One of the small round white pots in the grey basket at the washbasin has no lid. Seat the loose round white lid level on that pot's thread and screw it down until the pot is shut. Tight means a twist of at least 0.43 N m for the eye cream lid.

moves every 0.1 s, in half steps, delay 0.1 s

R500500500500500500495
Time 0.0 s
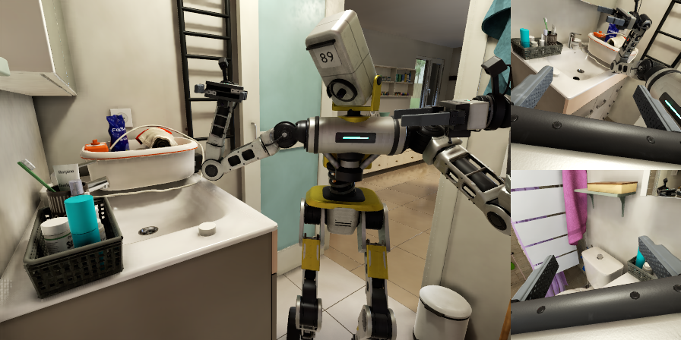C514 R477489429498507400402482501110e461555489 L577505391407507537536494593110e655563395

R493508490504502498500
R482520474510506497490
R468536456516510492500
R456550439523514490489
R447558430527516488500
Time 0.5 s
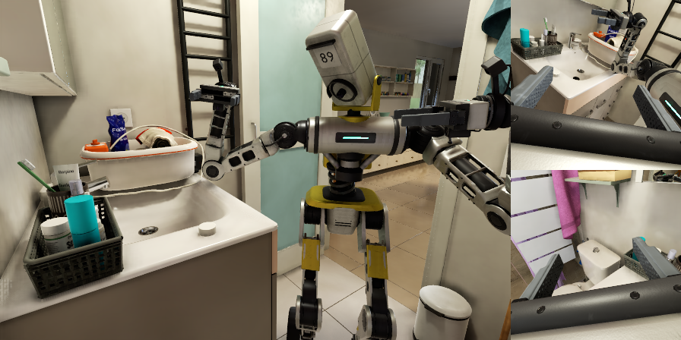C514 R472494422493516402401486505085e461555490 L577505391407507537536494593110e655563395

R445558426527518488490
R445558426527518488500
R447560428528516489490
R447560430528516489500
R447558430527518488489
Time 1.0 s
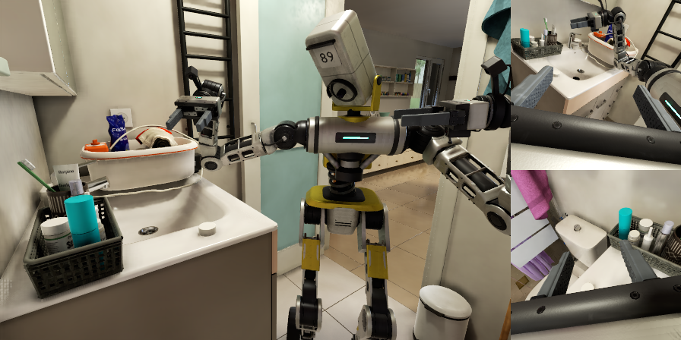C514 R457511402482543412402495518064e458546494 L577505391407507536536494593110e655563395

R447556430527518488500
R447558430527518488490
R447556430527518488500
R448556429527518488495e502370454
R456548439523514490500
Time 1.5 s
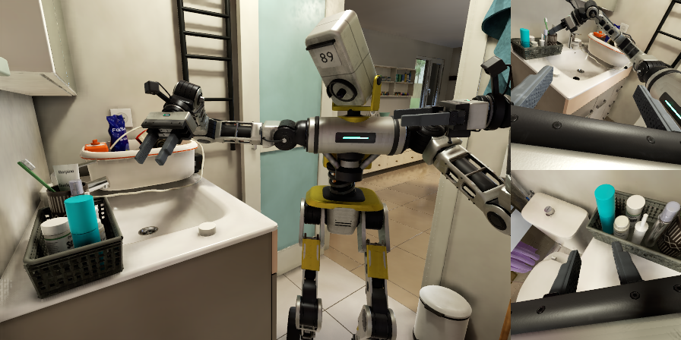C514 R443527383475567430406499533038e454519490 L577505391407507536536494593110e655563395

R469536454516510492500
R480518473509506494500
hold
R500500497
hold
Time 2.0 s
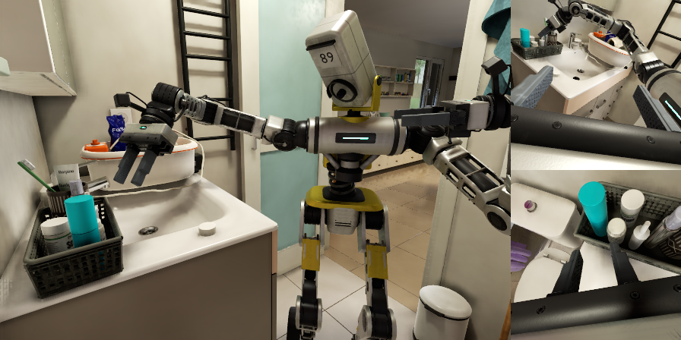C514 R437534374474576440408500539038e456502479 L577505391407507536536494593110e655563394

hold
R495500496503498500500
R489502492508496499500
R478506483515490496500
R467510478522484494500
R462510474523480492500
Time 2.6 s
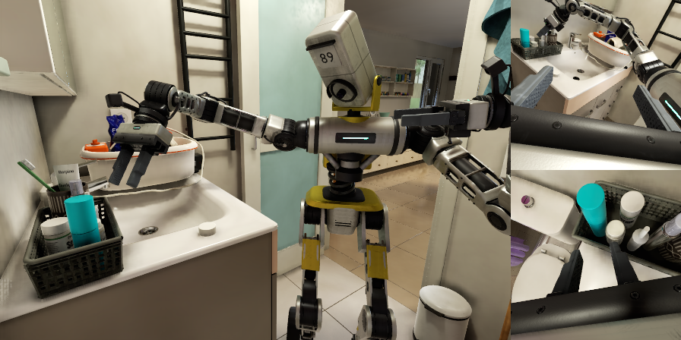C514 R434535372478580444407499536038e458499474 L577504391407507537536494593110e655563394

R460510473523478492500
R462514474522482494500
R465522476516486495500
R473530482510490497500
R478540489
